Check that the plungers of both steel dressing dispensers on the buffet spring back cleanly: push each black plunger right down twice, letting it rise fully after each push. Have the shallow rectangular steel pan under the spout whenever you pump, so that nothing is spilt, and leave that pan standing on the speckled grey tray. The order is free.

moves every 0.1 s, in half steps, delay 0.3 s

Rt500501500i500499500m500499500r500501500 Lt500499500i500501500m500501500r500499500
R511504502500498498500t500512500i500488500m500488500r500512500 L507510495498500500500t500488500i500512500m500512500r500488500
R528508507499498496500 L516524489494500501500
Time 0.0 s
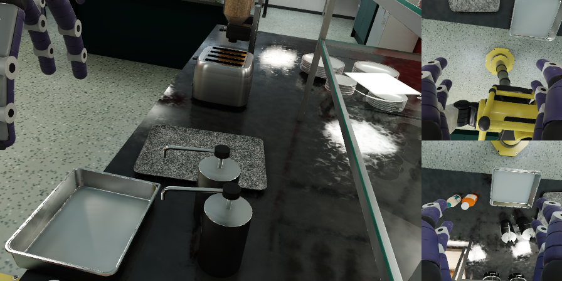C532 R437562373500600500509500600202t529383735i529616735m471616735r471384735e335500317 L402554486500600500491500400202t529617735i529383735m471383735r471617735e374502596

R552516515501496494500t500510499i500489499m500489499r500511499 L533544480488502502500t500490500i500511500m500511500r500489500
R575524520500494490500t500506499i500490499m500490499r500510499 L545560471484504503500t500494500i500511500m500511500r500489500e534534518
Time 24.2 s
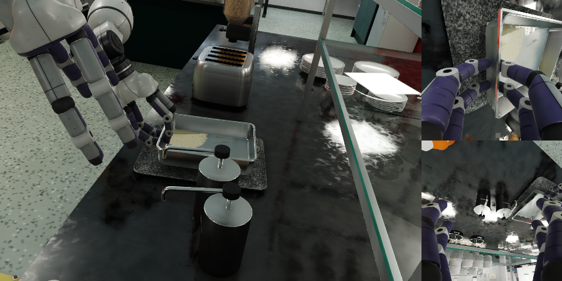C532 R459576390540591514467500594202t529383734i529617734m471617735r471383734e333504305 L476659506557582493582443495001t530513734i529487733m471487733r471513733e404565625

hold
L498498500500500492500
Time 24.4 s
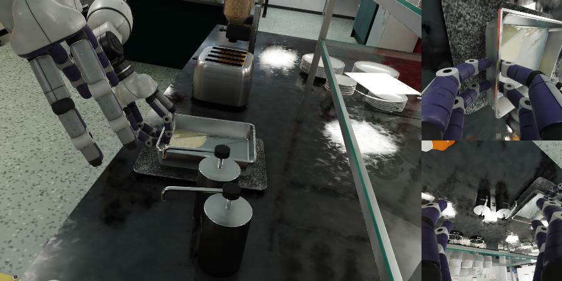C532 R459576390540591514466500594202t529383734i529617734m471617735r471383734e333505306 L476659506557582494582443494001t530513734i529487733m471487733r471513733e404565624

hold
L500498500500500492500
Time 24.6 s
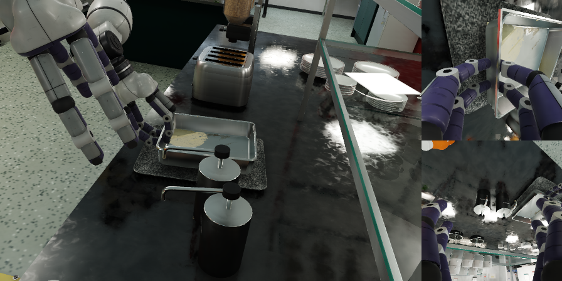C532 R459575390540591514466500594202t529383734i529617734m471617735r471383734e333505306 L476658506558582494581442494001t530513734i529487733m471487733r471513733e403565624

hold
L498496500
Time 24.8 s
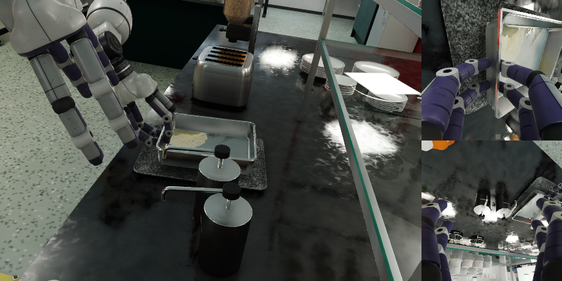C532 R459576390540591514467500594202t529383734i529617734m471617735r471383734e333505306 L476659506558581494581442494001t530513734i529487733m471487733r471513733e404565624

L498496500501500494500
hold
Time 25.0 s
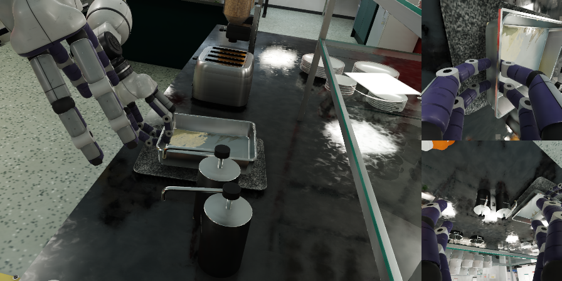C532 R459576390540591514467500594202t529383734i529617734m471617735r471383734e333505306 L476659506558581495581441494000t530513734i529487733m471487733r471513733e404565624

hold
hold
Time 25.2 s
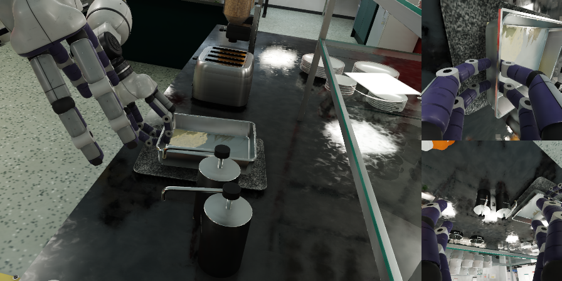C532 R459576390540591514467500594202t529383734i529617734m471617735r471383734e333505306 L476659506558581495581441494001t530513734i529487733m471487733r471513733e404565624

hold
hold
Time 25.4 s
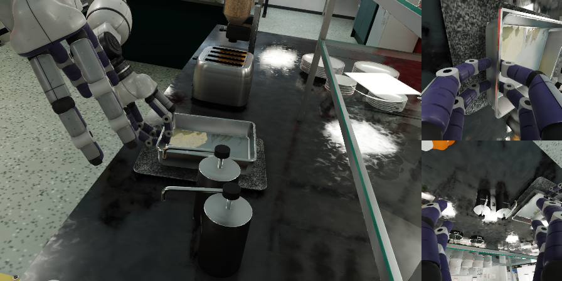C532 R459576390540591514467500594202t529383734i529617734m471617735r471383734e333505306 L476659506558581495581442493001t530513734i529487733m471487733r471513733e404565624

hold
hold
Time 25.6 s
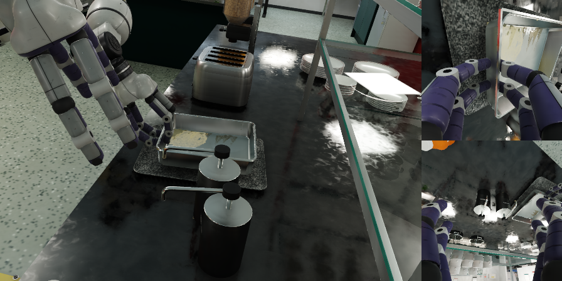C532 R459576390540591514467500594202t529383734i529617734m471617735r471383734e333505306 L476659507558581495581442493001t530513734i529487733m471487733r471513733e404565624

hold
hold
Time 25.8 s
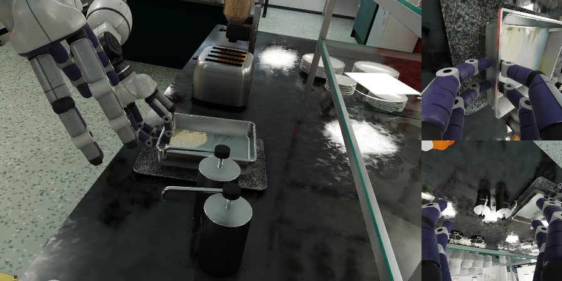C532 R459576390540591514467500594202t529383734i529617734m471617735r471383734e333505306 L476659506558581495581442493001t530513734i529487733m471487733r471513733e404565624

hold
hold
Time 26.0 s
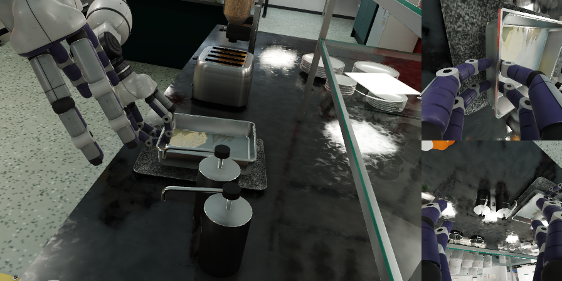C532 R459576390540591514467500594202t529383734i529617734m471617735r471383734e333505306 L476659506558581495581442493001t530513734i529487733m471487733r471513733e404565624

hold
hold
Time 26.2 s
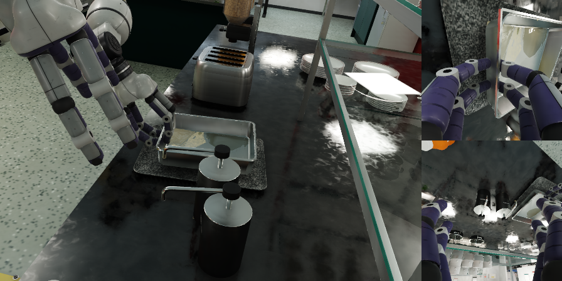C532 R459576390540591514467500594202t529383734i529617734m471617735r471383734e333505306 L476659506558581495581442493001t530513734i529487733m471487733r471513733e404565624

hold
hold
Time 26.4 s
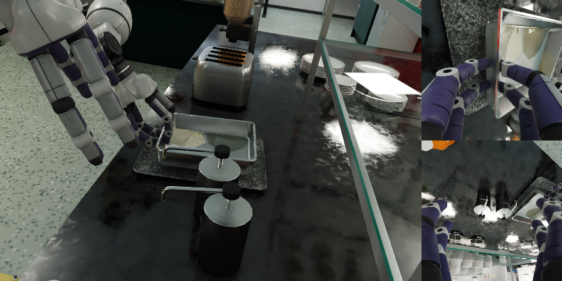C532 R459576390540591514467500594202t529383734i529617734m471617735r471383734e333505306 L476659506558581495581442493001t530513734i529487733m471487733r471513733e404565624

hold
L500502500499500494500
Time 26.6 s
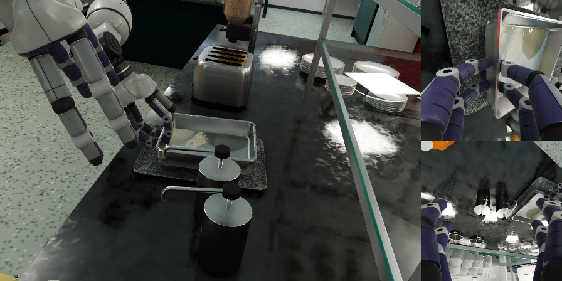C532 R459576390540591514467500594202t529383734i529617734m471617735r471383734e333505306 L476659506558581495581442493001t530513734i529487733m471487733r471513733e404565624

L500506500499500496500
L500508502
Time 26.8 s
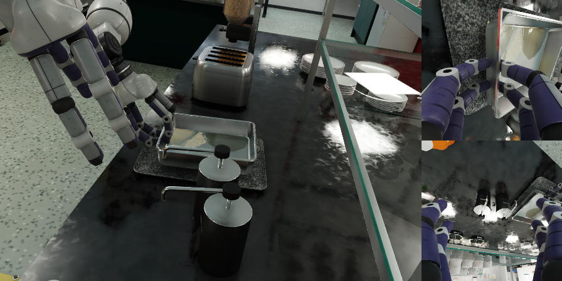C532 R459576390540591514467500594202t529383734i529617734m471617735r471383734e333505306 L476659506558581495581442493001t530513734i529487733m471487733r471513733e404565624

L500506502
L500506500501500494500
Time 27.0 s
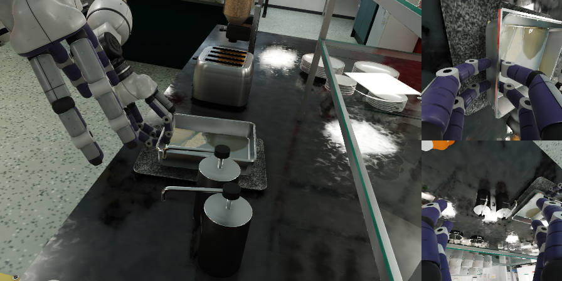C532 R459576390540591514467500594202t529383734i529617734m471617735r471383734e333505306 L476660506558582495581442493000t530513734i529487733m471487733r471513733e404565624

L498506500
L500506500
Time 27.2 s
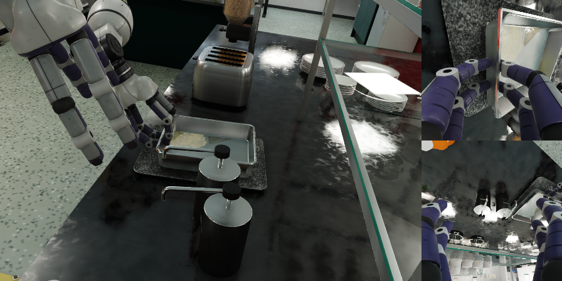C532 R459576390540591514467500594202t529383734i529617734m471617735r471383734e333505306 L476661507557582495582443493001t530513734i529487733m471487733r471513733e404566623

L500508500499500494500
L498508500
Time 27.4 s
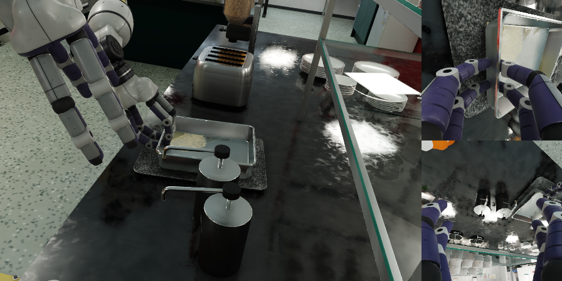C532 R459576390540591514467500594202t529383734i529617734m471617735r471383734e333505306 L476662507557582495582443493001t530513734i529487733m471487733r471513733e405566623

L498508500m500525489r500470484
L500506500
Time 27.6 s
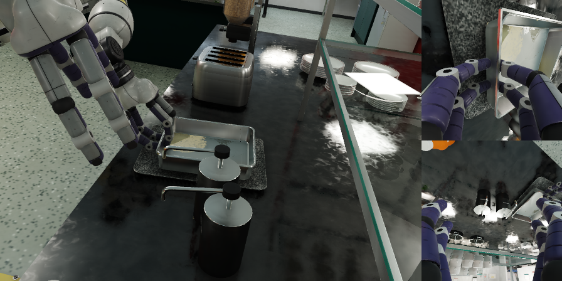C532 R459576390540591514467500594202t529383734i529617734m471617735r471383734e333505306 L476663507557582495582443493000t530513734i529487733m471487733r471513733e405567623

L500506500
L500508500499500496500
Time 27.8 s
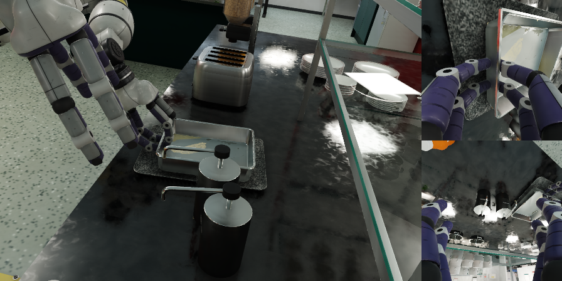C532 R459576390540591514467500594202t529383734i529617734m471617735r471383734e333505306 L476665507556582495582443493001t530513734i529487733m471487733r471513733e406567623

L500496500499500494500
hold
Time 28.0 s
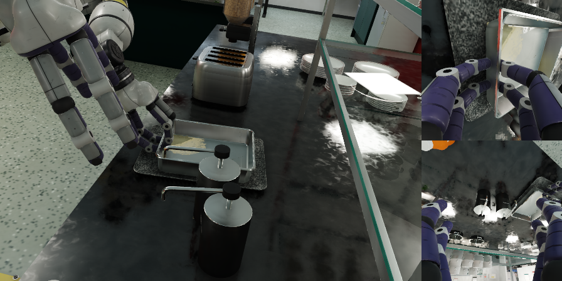C532 R459576390540591514467500594202t529383734i529617734m471617735r471383734e333505306 L476665506556582495582443493000t529513734i529487733m471487733r471513733e406568623

hold
hold
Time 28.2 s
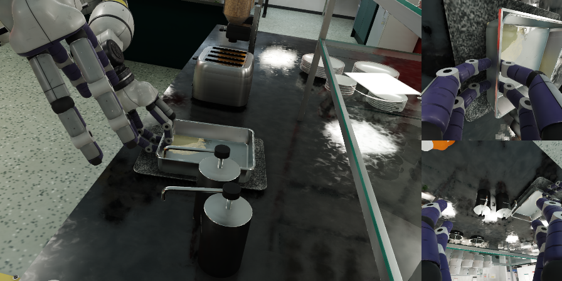C532 R459576390540591514467500594202t529383734i529617734m471617735r471383734e333505306 L476665506556583496582444493000t529513734i529487733m471487733r471513733e406568622

hold
hold
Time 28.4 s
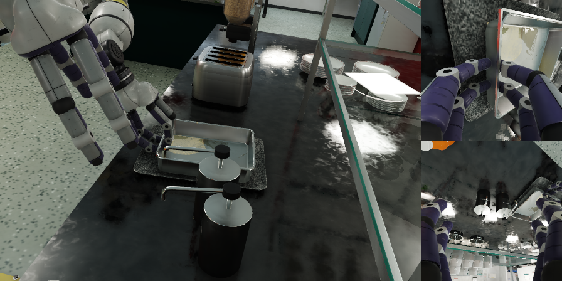C532 R459576390540591514467500594202t529383734i529617734m471617735r471383734e333505306 L476665506556583496582444493000t529513734i529487733m471487733r471513733e406568622

L500496502499500494500t500482491i500521491m500522490r500473486
L501498504498500502500t500492496i500510496m500510496r500487494
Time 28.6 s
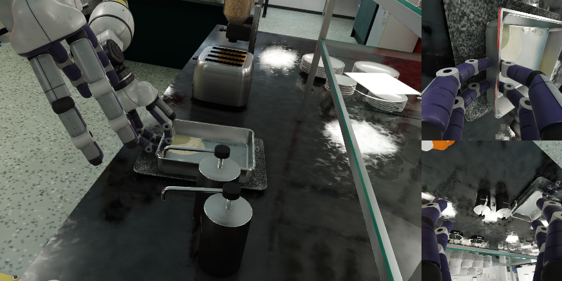C532 R459576390540591514467500594202t529383734i529617734m471617735r471383734e333505306 L476665506556583496582444493000t529513734i529487733m471487733r471513733e406568622

L503494504500500508500t500501500i500499500m500499500r500501500
L504486501500500510500
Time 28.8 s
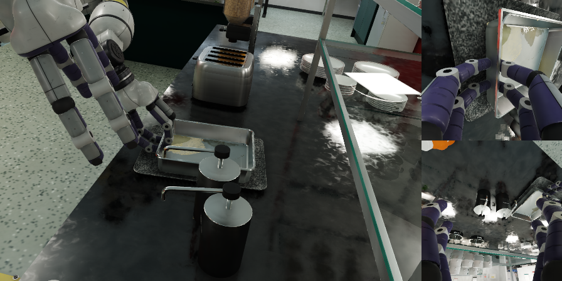C532 R459576390540591514467500594202t529383734i529617734m471617735r471383734e333505306 L476665506556583496582444493000t529513734i529487733m471487733r471513733e406568622

L504472499501500514500t500503500i500497500m500497500r500503500
L502462498501500518500t500501500i500500499m500501500r500501500
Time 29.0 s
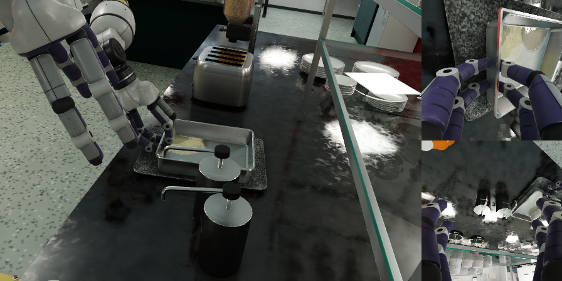C532 R459576390540591514467500594202t529383734i529617734m471617735r471383734e333505306 L476665507553585496584447493001t529513734i529487733m471487733r471513733e406568623

L504450497501500518500t500505500i500496500m500496500r500505500e499468486
L504438499501500518500t500517501i500483501m500483501r500517501e497464484
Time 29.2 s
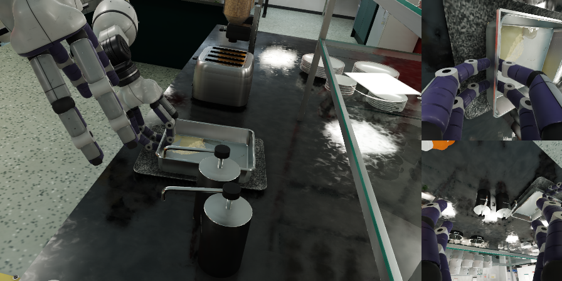C532 R459576390540591514467500594202t529383734i529617734m471617735r471383734e333505306 L477663507549587496587451493004t529515734i529485734m471485734r471514734e406567622

L500424500503500514500t500525501i500472501m500472500r500525501e494464489
L496414499501498508500t500504501i500493501m500492501r500505501e492464491
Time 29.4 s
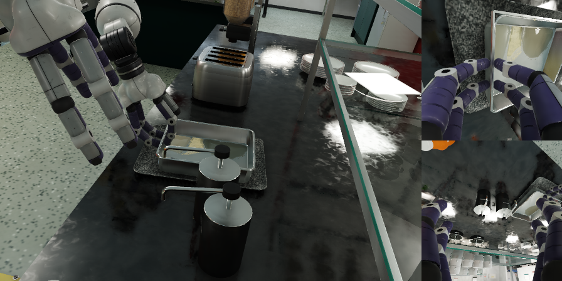C532 R459576390540591514467500594202t529383734i529617734m471617735r471383734e333505306 L476659507543590496590457492006t529516734i529485733m471484734r471515734e406565622

L485404495t500506500i500492500m500492500r500508500e487460494
L472404491t500505500i500495500m500495500r500507500e485460495
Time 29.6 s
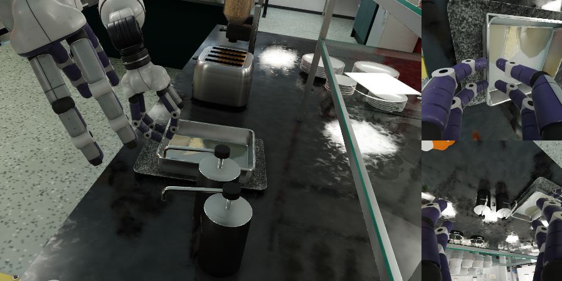C532 R459576390540591514467500594202t529383734i529617734m471617735r471383734e333505306 L477652507537593496592463492025t529526734i529475734m471475734r471525734e405561620

L459410489t500522500i500480500m500481500r500522500e484460493
L453416487t500504500i500497500m500497500r500504500e484458491
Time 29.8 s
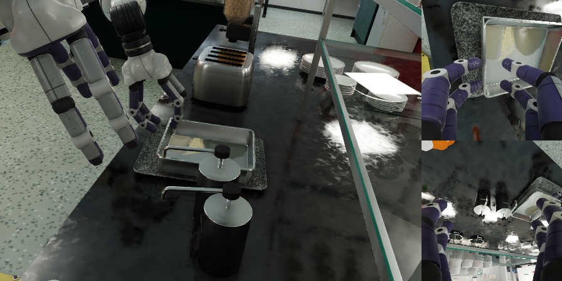C532 R459576390540591514467500594202t529383734i529617734m471617735r471383734e333505306 L476641506535593496593464493041t529532735i529466735m471465735r471532735e404557620

L451436487502500502500t500509500i500490500m500490500r500510500
L455452488t500516500i500483500m500483500r500517500
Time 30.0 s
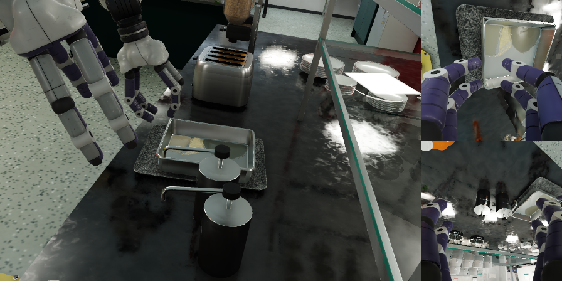C532 R459576390540591514466500594202t529383734i529617734m471617735r471383734e333505306 L472631505536593496593464493051t529538735i529462735m471461735r471538735e402553620

L472476493t500525500i500475500m500475500r500525500
hold
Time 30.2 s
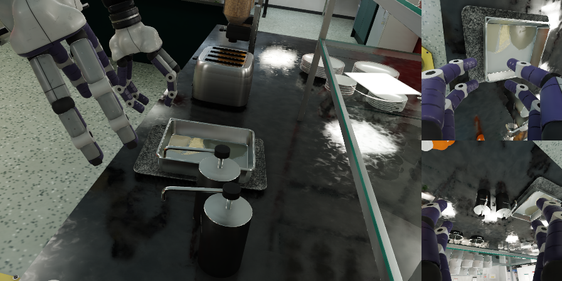C532 R459576390540591514466500594202t529383734i529617734m471617735r471383734e333505306 L467622504536593496593464493065t529545735i529455735m471455735r471545735e400549619

Lt500509499
hold
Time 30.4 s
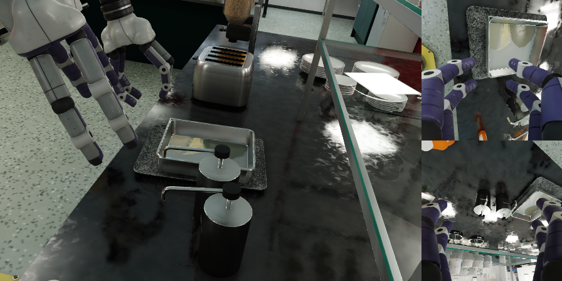C532 R459576390540591514466500594202t529383734i529617734m471617735r471383734e333505306 L463617503537593496593463492086t529557735i529445735m471445735r471555735e399546619

hold
Li500499500
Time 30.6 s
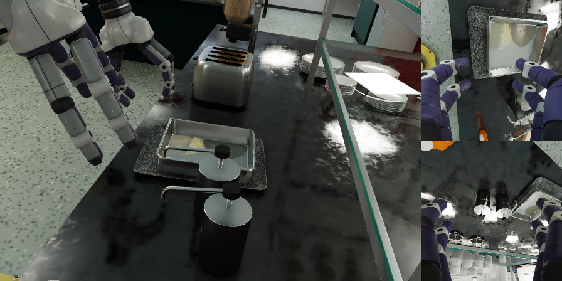C532 R459576390540591514467500594202t529383734i529617734m471617735r471383734e333505306 L462618503536593497593464492111t529569735i529432735m471432735r471568735e399546619

hold
hold
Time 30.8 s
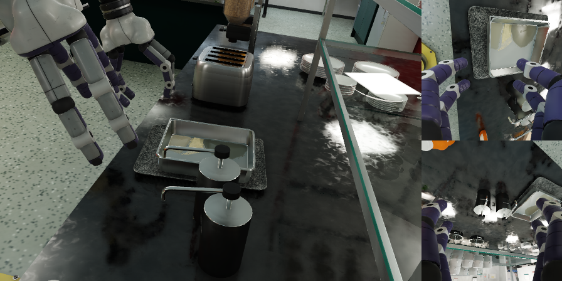C532 R459576390540591514467500594202t529383734i529617734m471617735r471383734e333505306 L462618503535594497593465492113t529570734i529431735m471431735r471569735e399546618

hold
L500498500
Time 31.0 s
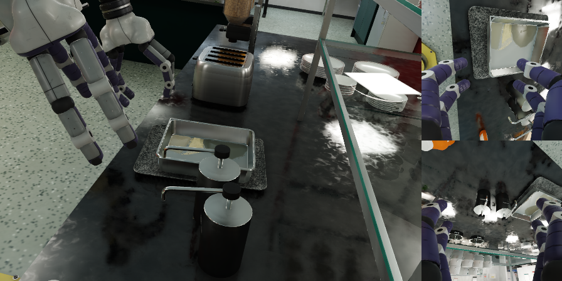C532 R459576390540591514467500594202t529383734i529617734m471617735r471383734e333505306 L462618503535594497593465492114t529570734i529431735m471431735r471569735e399546618

hold
hold
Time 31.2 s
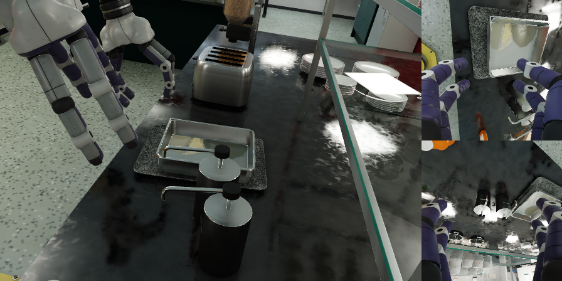C532 R459576390540591514467500594202t529383734i529617734m471617735r471383734e333505306 L462618503535594497593465492114t529570734i529431735m471431735r471569735e399546618

hold
hold
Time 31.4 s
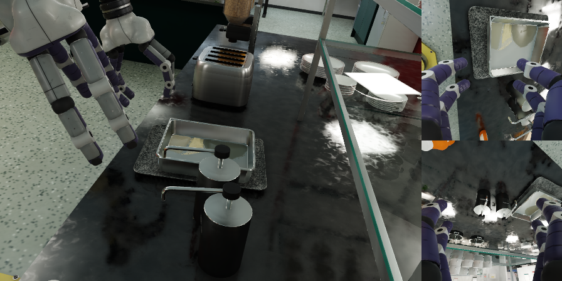C532 R459576390540591514467500594202t529383734i529617734m471617735r471383734e333505306 L462617503535594497593465492114t529570734i529430735m471431735r471569735e399546618

hold
hold
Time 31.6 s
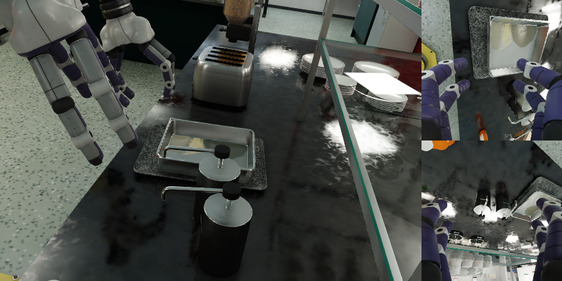C532 R459576390540591514467500594202t529383734i529617734m471617735r471383734e333505306 L462617503535594497593465492114t529570734i529430735m471431735r471569735e399545618

hold
hold
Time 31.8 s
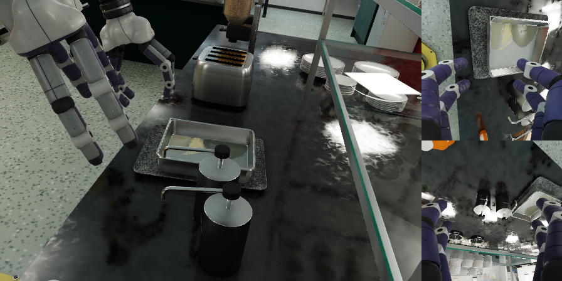C532 R459576390540591514467500594202t529383734i529617734m471617735r471383734e333505306 L462617503535594497593465492114t529570734i529430735m471431735r471569735e399545618

done
